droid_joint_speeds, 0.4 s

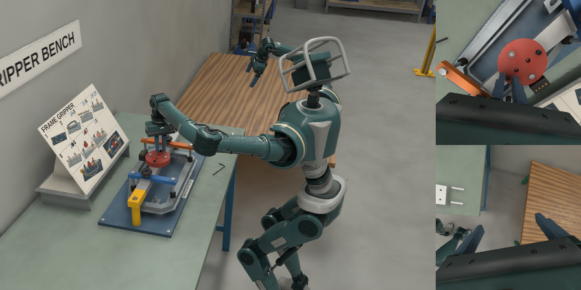R joints 129 66 -103 105 -86 90 -4, 477 -340 254, 40 -4 -92, 61 -73 30, 110. L joints 117 55 -110 80 -76 96 167, 506 374 167, -1 1 -100, 59 81 1, 16. Torso joints 336. Base. Camera -434 1545 1086, 43 -74 -51, -85 -52 5

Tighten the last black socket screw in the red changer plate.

[0.00, 0.00, 0.00, 0.00, 0.00, 0.00, 0.00, 0.00, 0.00, 0.00, 0.00, 0.00, 0.00, 0.00, 0.01, 1.00, 0.000, 0.000, 0.000, 0.000]
